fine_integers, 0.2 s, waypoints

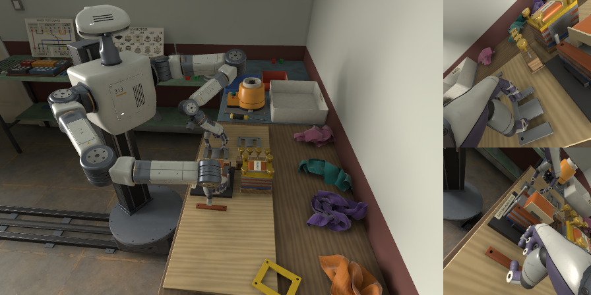R 593 -45 50, 6 -9 -99, -54 84 -11, 17, tips 17 25 107, 17 71 107, 6 43 74, -10 40 66, -21 39 59. L 406 202 57, 3 3 -100, -80 -60 -4, 42, tips 15 -18 124, 24 -75 126, 6 -75 125, -10 -40 66, -21 -39 59. Base. Camera 1062 -536 807, -51 61 -61, 77 63 -2
59263,-4465,4984,-8788,29789,-1571,1730,1713,2465,10668,1684,7066,10718,603,4326,7424,-974,4010,6590,-2138,3918,5931,40595,20222,5667,-27816,13793,-271,4191,1476,-1845,12419,2409,-7530,12554,611,-7542,12499,-982,-4011,6594,-2147,-3934,5926,0,0,0

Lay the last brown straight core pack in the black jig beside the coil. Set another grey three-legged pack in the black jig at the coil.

60346,-5334,3798,-8553,30199,-131,1749,1722,2403,10662,1685,6955,10817,576,4307,7417,-976,4011,6613,-2117,3920,5943,40619,20150,5676,-27811,13791,-260,4171,1468,-1867,12418,2329,-7552,12553,615,-7597,12501,-987,-4004,6595,-2081,-3945,5846,-1,0,-5
